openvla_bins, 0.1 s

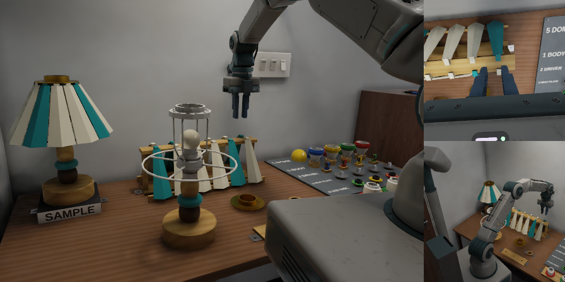R 92 -87 959, -2 96 27, 91 -10 41, 22. Base. Camera 1157, 2 -96 -26

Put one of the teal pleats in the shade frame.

128 133 131 128 128 128 52 128 128 128
